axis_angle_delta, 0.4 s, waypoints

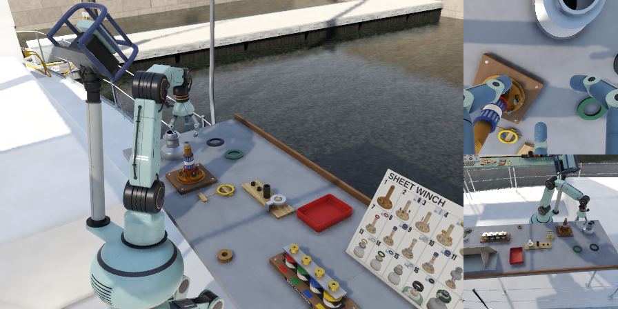R 371 189 165, -1 -1 -100, 93 -37 -1, 79, tips 0 -48 147, 42 24 146, -41 24 147. Base. Camera -743 -1010 941, 67 56 -49, 62 -78 -5

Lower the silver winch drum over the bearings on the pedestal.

position: 2.3 12.2 -1.7; rotation: 0.56 -0.83 0.01 1.0; gripper: 8.0; thumb: 0.0 0.0 0.0; index: 0.0 0.0 0.0; middle: 0.0 0.1 0.0
base: 0.0 0.0 0.0
